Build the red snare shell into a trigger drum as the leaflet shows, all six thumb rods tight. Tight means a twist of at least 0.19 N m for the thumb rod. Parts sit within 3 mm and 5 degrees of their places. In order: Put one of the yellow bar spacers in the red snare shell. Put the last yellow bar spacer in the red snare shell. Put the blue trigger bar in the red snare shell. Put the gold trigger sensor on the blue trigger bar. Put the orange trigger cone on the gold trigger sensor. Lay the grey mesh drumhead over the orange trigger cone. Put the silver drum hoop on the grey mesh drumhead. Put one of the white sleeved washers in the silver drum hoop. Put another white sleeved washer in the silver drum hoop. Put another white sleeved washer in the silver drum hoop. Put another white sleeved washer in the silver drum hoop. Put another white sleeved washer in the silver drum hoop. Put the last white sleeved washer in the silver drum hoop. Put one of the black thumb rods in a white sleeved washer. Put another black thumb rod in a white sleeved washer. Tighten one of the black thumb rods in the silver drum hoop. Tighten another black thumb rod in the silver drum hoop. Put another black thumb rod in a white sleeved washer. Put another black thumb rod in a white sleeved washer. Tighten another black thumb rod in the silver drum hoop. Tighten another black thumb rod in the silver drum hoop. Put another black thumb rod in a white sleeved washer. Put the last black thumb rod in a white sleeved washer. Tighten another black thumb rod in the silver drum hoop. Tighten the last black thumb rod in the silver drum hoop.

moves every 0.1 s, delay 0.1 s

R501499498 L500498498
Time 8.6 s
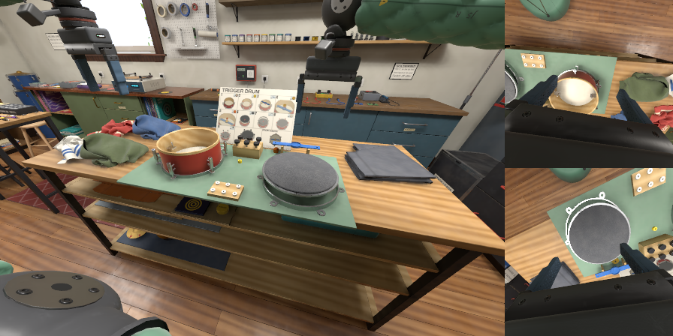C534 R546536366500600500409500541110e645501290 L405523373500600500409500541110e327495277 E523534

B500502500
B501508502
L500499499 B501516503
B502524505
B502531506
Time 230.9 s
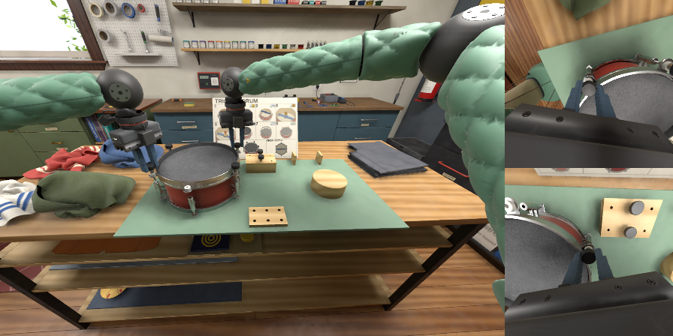C533 R486572400500600500598500520025e597495342 L423571361500600500549500587025e320528289 E501532

R502498499500538500500 L501498499500538500500
R502498499500533500500 L501498499500533500500e500503503
R502498499500531500500 L501498499500531500500
R502498499500530500500 L501498499500530500500
R502498499500530499500 L501498499500530500500e501504504
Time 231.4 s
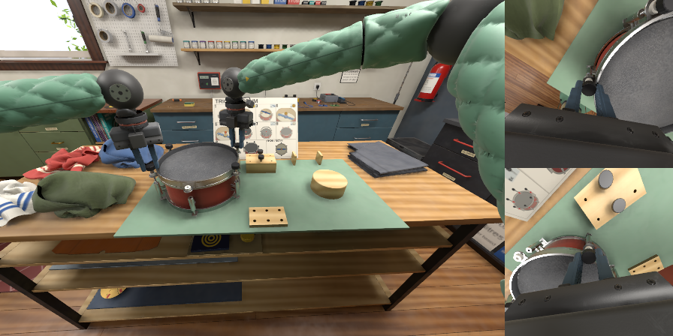C533 R486572400500600500590500457025e594487338 L423572361500600500592500540025e320530290 E501532

R502498499500531499500 L501498499500530500500
R502498498500531499500 L501498499500531500500
R502498499501528500500 L501498499500529500500e501504504
R502498499500519500500 L501498499500519500500
hold
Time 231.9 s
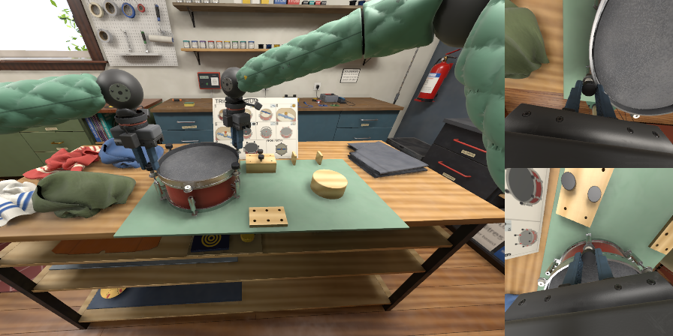C533 R486572400500600500556500417024e590480335 L423572361500600500599500488025e320531290 E501532

L501498499500502500500
hold
hold
R502498498500512500500 L501498499500512500500
R501498498500524500500 L501498499500524500500e500501502
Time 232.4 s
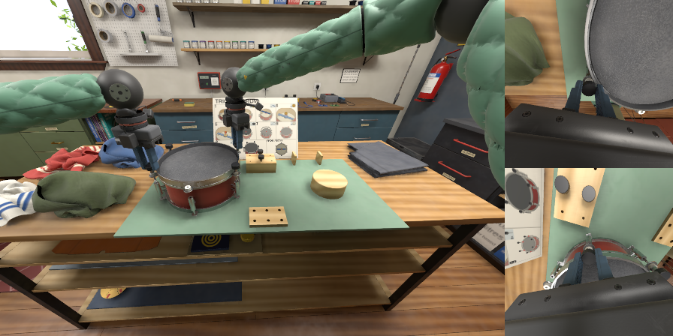C533 R486572400500600500551500414024e590480334 L423572361500600500598500482025e320531290 E501532

R501498498500529499500 L501498499500529500500
R501498498500528499500 L501498498501527500500
R501498498500519500500 L501498499500518500500
L501498499500508500500
hold
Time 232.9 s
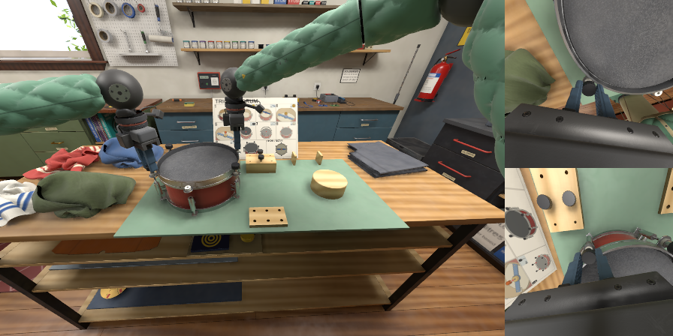C533 R486572400500600500512500401025e586474331 L423572361500600500583500445024e320532291 E501532

hold
R502498498500501500514 L501498499500501500514
hold
hold
R501498499
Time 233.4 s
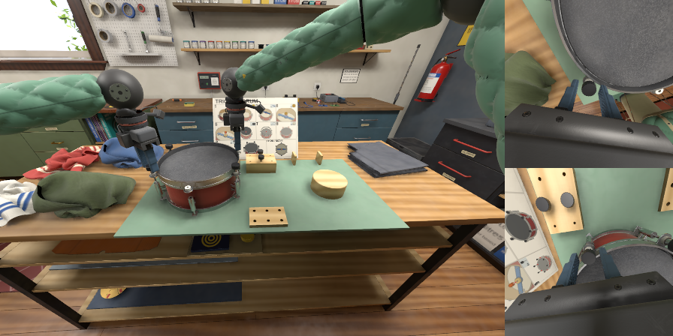C533 R487572399500600500511500401039e586474331 L423572361500600500582500443038e320532291 E501532

R500497499500500500497 L501498499500500500497
R500490499e493501502 L501492499
R502482499500499500500 L502485500
R508479501500496500500 L508481504500496500500
R516483504500493500500 L516482510500492500500
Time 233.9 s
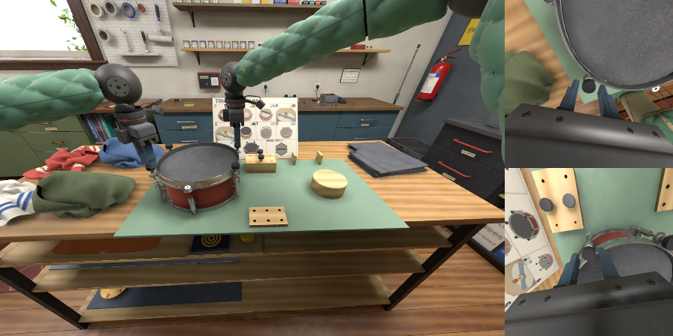C533 R487567400500600500512500401036e586472329 L423568361500600500582500443035e320531291 E501532

R527500509500489500500 L526487518500488500500e519482527
R535516512500485500500 L533491525500485500500
R538529512500483500500 L537494528500483501500
R535532510500484500500 L537497528500482501500
R528527507500488500500 L536497527501482500500e531487536
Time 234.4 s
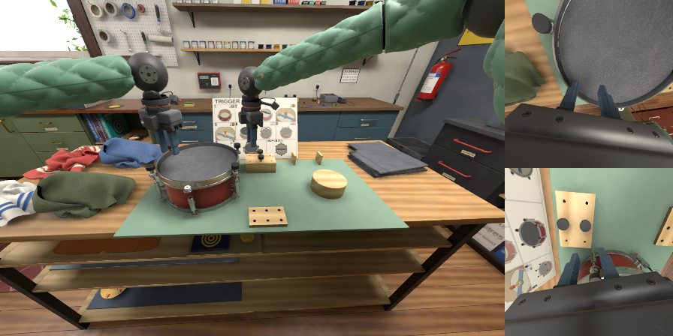C533 R502573405500600500535500406036e597478331 L438563373500600499594500466035e330523305 E501532

R519518505500491500500 L535496526501483499500e531487533
R512510502500494500500 L536496526501482500500e534486534
R508506501500497500500 L536497526501483500500e535489534
R505504500 L535497525501484500500e535491532
L530497522500486500500e531494527
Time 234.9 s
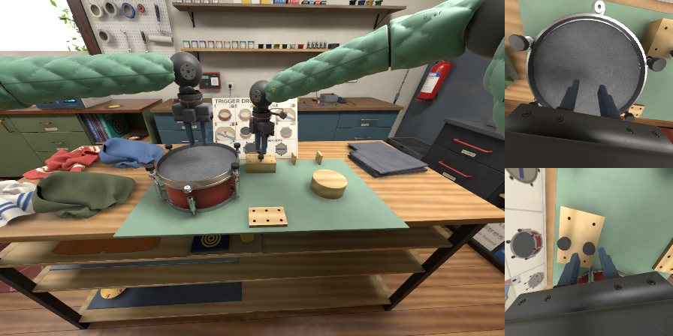C533 R509582407500600500546500411036e604485333 L456563387500600500600500497035e346515321 E501532

R501499499 L522498516500489500500
L515498510501493500500
L507498504501497500500
hold
hold
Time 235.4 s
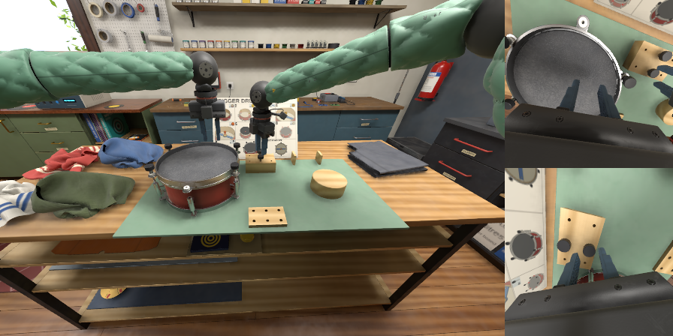C533 R509582407500600500546500411036e604485332 L464562393500600500599500511035e356511328 E501532

R501499499
R501500499
R501505499
R501511498
R501514498
R501512498
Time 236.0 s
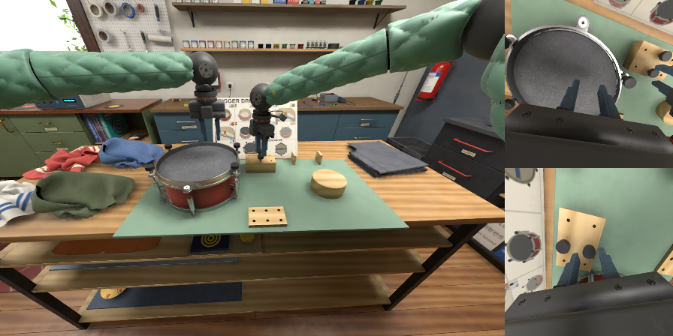C533 R509584407500600500546500411036e604486333 L464562393500600500599500511035e356511329 E501532

R501506499
R501501499
hold
R501499498501500500465
hold
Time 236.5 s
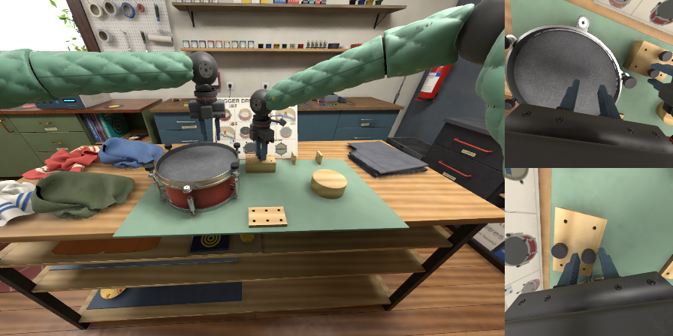C533 R509588407500600500546500411036e604487334 L464562393500600500599500511035e356511328 E501532

R501498499
hold
hold
hold
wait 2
R501490499
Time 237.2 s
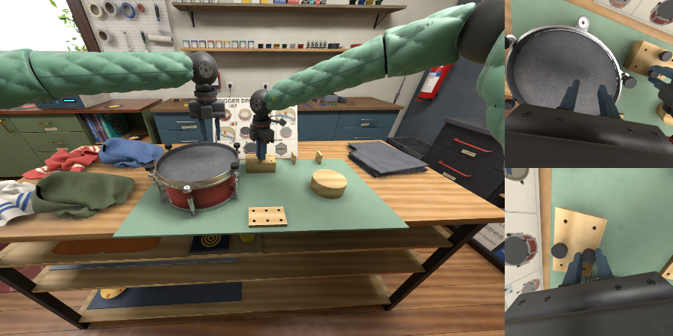C533 R509588407500600500546500411025e604487334 L464562393500600500599500511035e356511328 E501532

R501480499
R500470499
R502465499500499500500e497493496
R508467499500496500500e502495496
R517475499500493500500e511502497 L502498499500499500500
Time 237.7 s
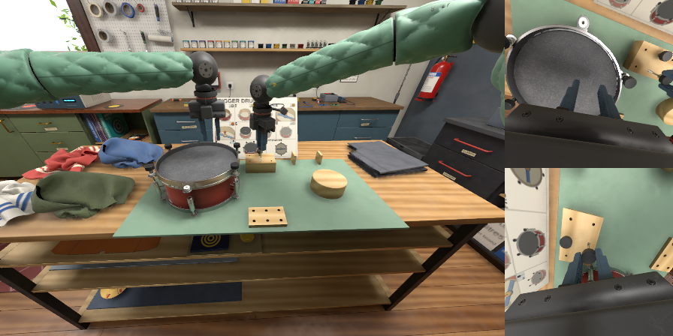C533 R510576407500600500547500412025e604483331 L464562393500600500599500511035e356511328 E501532

R531480501500489500500e522507495 L508499503500497500500
R543484501499485500500e530511493 L515500507500494500500
R548487501499482500500e533514492 L525500513500490500500
R548489501500481500500e533515492 L532500518500486500500
R547489501500481500500e532515491 L537500521500483500500
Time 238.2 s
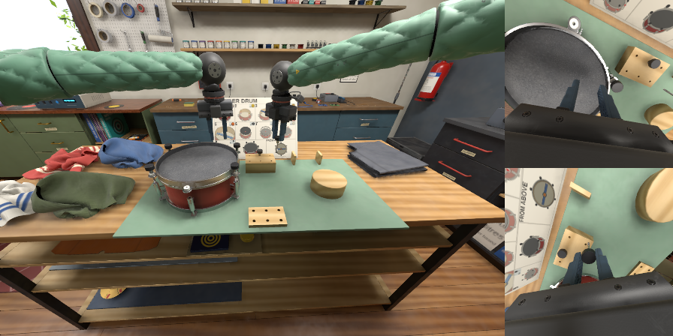C533 R528567407500600500567500426025e618484324 L472562398500600500598500522035e361510332 E501532

R547489501500482500500e531515490 L539501522500482500500
R544490500500483500500e527515491 L540503522501482500500
R540491501500484500500e523514492 L540506523501482500500
R529492500500488500500 L539513522501483500500
R519494500500493500500 L536522521500483500500e544509525
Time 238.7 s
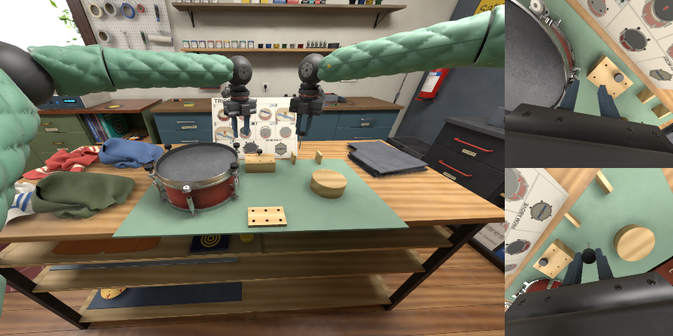C533 R550563408500600500587500450025e635489316 L492565410500600500586500552035e381507343 E501532

R508496499500497499500 L531528519500485500500e539512522
R501498499 L527529516501487500500e535515520
L520524511501491499500e527516516
L513517507501494499500
L507510504500496500500
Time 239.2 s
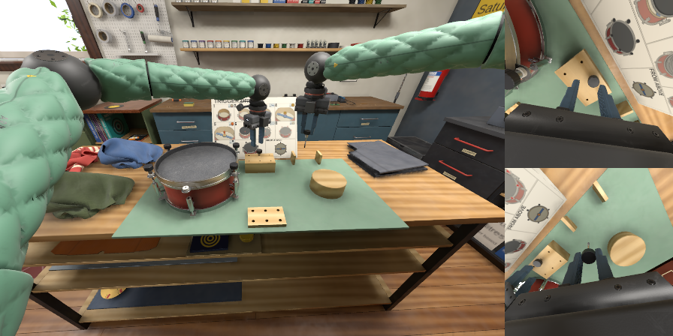C533 R554562408500600499589500454025e638490314 L506579418500600500572500570035e397510352 E501532

L505505502500498500500
L502502501
L500501500501499500500
hold
R499498499
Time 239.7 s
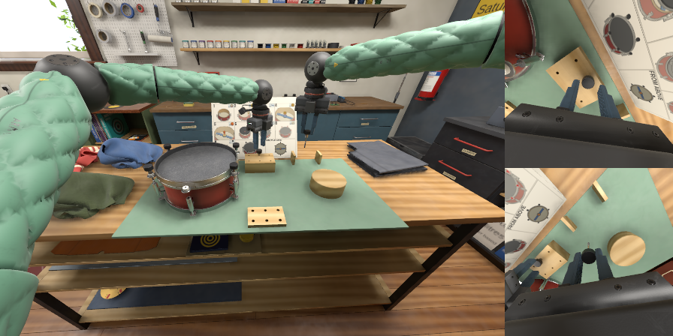C533 R554562408500600500589500454025e638490314 L509582419499600500569500572035e400512353 E501532

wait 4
R497498499 L497499499
hold
L497498499
hold
hold
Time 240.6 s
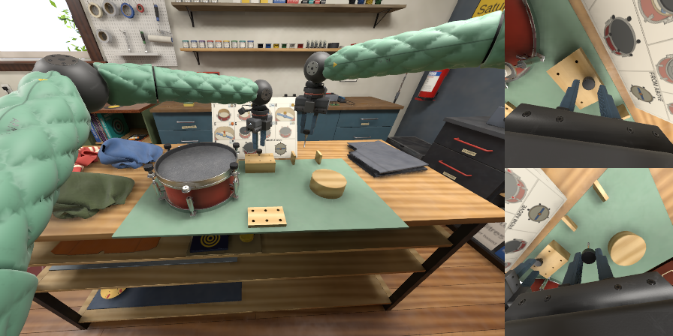C533 R553562408500600500589500454025e638490314 L508582419499600500569500572035e400512353 E501532

hold
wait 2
L500505498
L500511498
L500514498
L500512499e505510505
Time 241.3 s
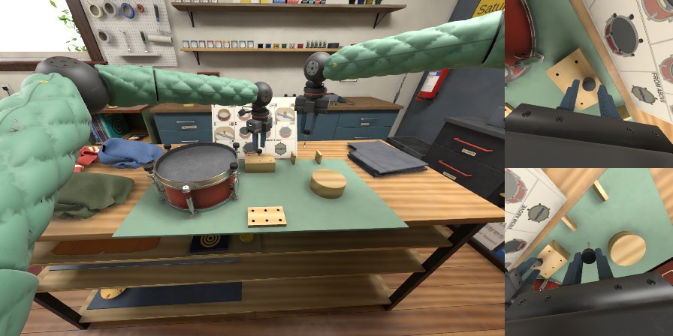C533 R553562408500600500589500454025e638490314 L508584419499600500569500572035e400514354 E501532

hold
L499500498
hold
L499499499500500499465
hold
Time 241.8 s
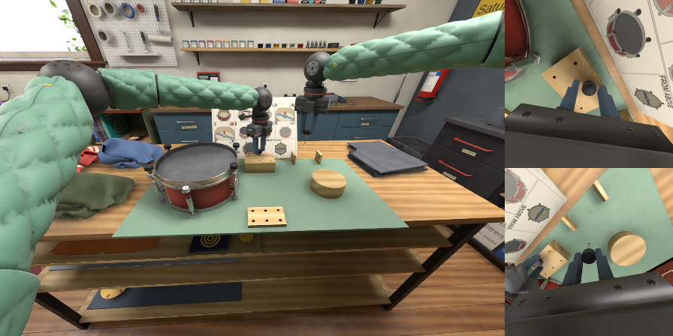C533 R553562408500600500589500454025e638490314 L508588419499600500569500572035e400515354 E501532

L499499499500500500500
hold
hold
hold
L499490499
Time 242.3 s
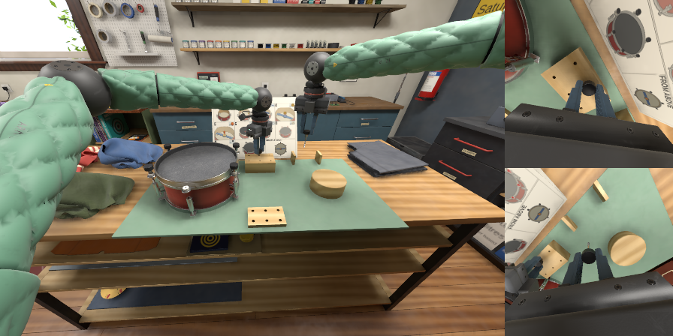C533 R553562408500600500589500454025e638490314 L508588419500600500569500572024e400515354 E501532

L499480499
L499469499e506492499
L498463498e506489498
L495463492500497500500e500490496
L490469485500493500500e493490493
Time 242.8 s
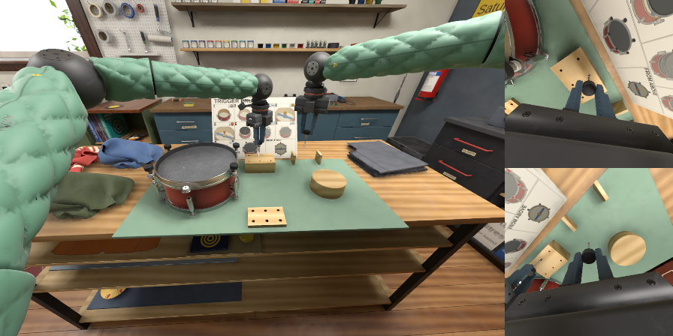C533 R553562408500600500589500454025e638490314 L508575419500600500569500572024e400510352 E501532

L482471475500489500500e483487488
R497498499500499500500 L475470466500485499500e475483483
R489497499501496500500 L472470460499483499500e470483479
R479496500501493500500 L472473459499483500500e471485479
R467496501500488500500 L471476459499482500500e471487478
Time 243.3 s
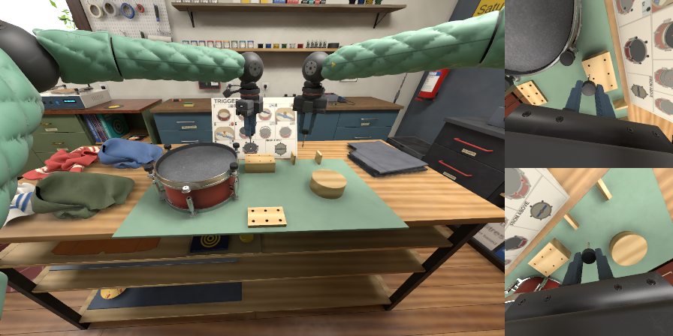C533 R551562408500600500591500457025e637490315 L497561404501600501550499587024e387500343 E501532

R456495503500484500500 L470480458499481500500e470488476
R448494503500481500500 L470487457499481500500e470492476
R445493503500481500500 L470492457499481500500e469494476
R446493503500480500500 L470496457500481500500e469497476
R446493503500480500500 L471498456500481500500e470498475
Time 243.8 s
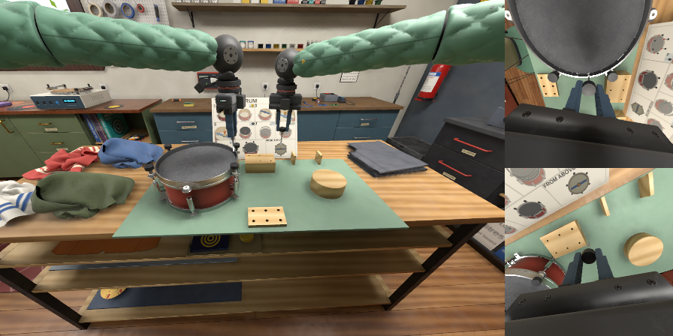C533 R527560410500600500599500487025e623489325 L482554382501600500518500598024e370492328 E501532

R447494503500481501500 L472499457499481500500e471500474
R447494503500480501500 L472499457499481500500e471501473
R446493503501480500500 L471499456499481501500e470502472
R447493503501481500500 L472498457499482501500e472502472
R448493503500480501500 L473499458499482500500e473505472
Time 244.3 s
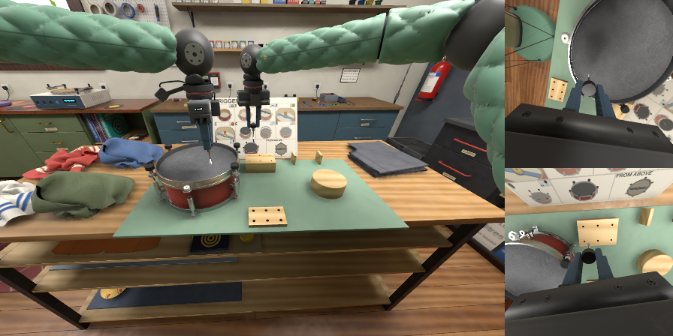C533 R499557413501600500597499523025e602490337 L467554360500600501484500599024e353490312 E501532

R448494503500480501500 L475501460500482500500e474508473
R449494503501481500500 L481503469500486500500e480508480
R449494503501481500500 L487503477499490501500
R450495503500481501500 L492503486499494501500
R450498503500481501500 L496504492500497500500
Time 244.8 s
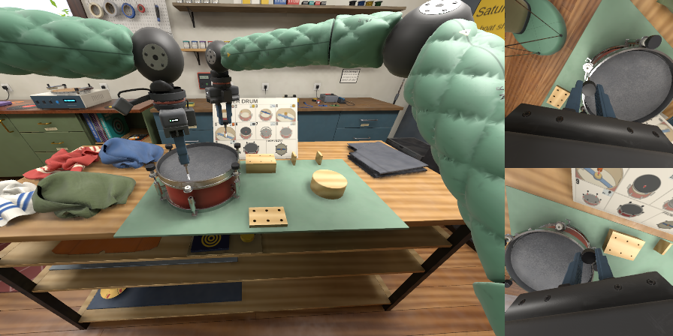C533 R471554416500600500583500556025e580493345 L456556345500600500459500591024e340493298 E501532

R458500502500484500500 L499503496500499500500
R468503501500488500500 L501501497
R483504500501493501500 L502500498
R493505499501496501500
R498503499 L502498499
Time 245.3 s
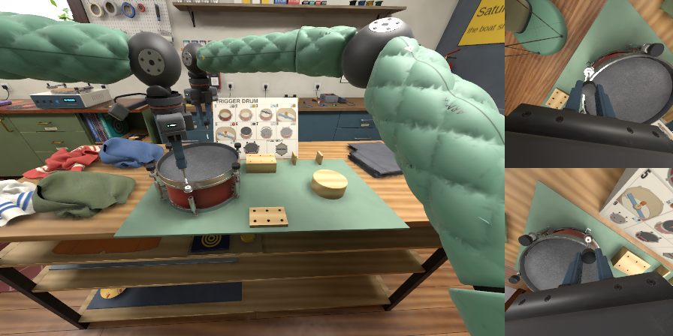C533 R454556417500600500569500573025e563498350 L455557343500600500458500591024e339494297 E501532

R499502499
R500500499
hold
hold
hold
hold
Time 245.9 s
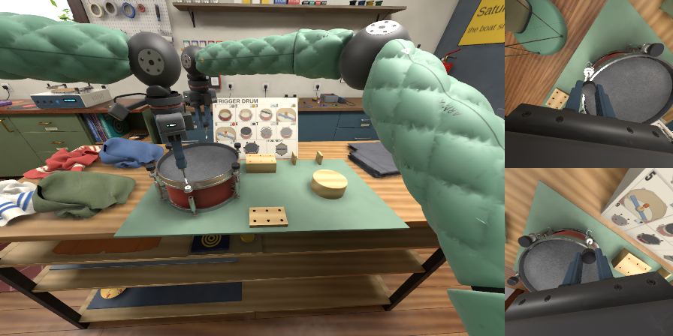C533 R453557417500600500568500573025e562499350 L455557343500600500458500591024e339494297 E501532

hold
R502498499 L502499499
R503498499 L503499499
hold
hold
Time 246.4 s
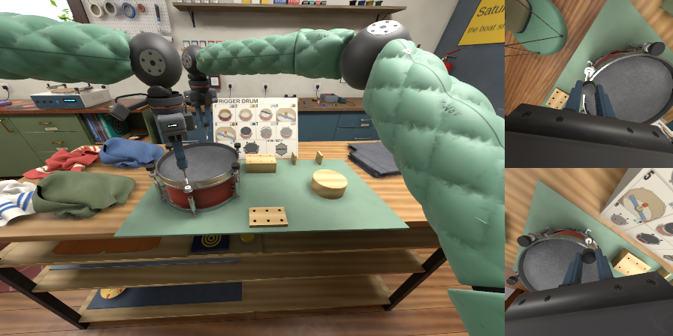C533 R454557417500600500568500573025e562499350 L456557343500600500458500591024e339494297 E501532

hold
R501499498
hold
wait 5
R501499499 L501499498
R501501499 L501501498
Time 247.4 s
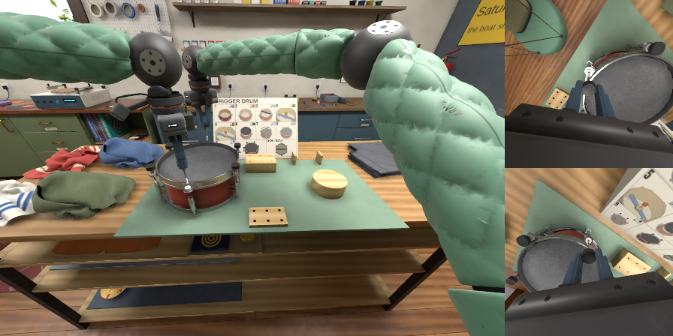C533 R454557417500600500568500573025e563499350 L456557343500600500458500591024e339493297 E501532

R501503499 L500503498
R501505500 L500504498
R501505500 L500504499
R501504499 L500504499
R501503498e492506503 L501504498
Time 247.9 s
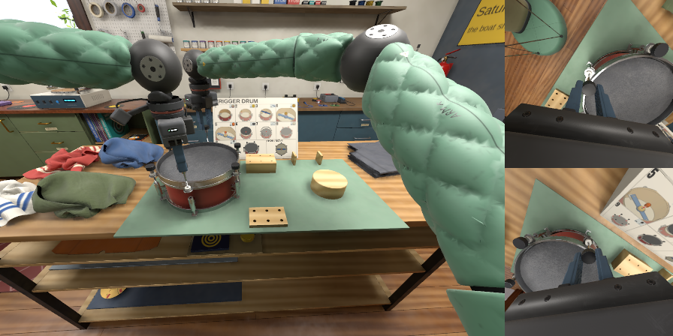C533 R454560418500600500568500573025e563501351 L455560343500600500458500591024e339495297 E501532

R501504498e491506503 L501504498
R501504498 L501503499
R500504499 L501503499
R500504499500500500500 L502504499e500501503
R501504499 L502504499
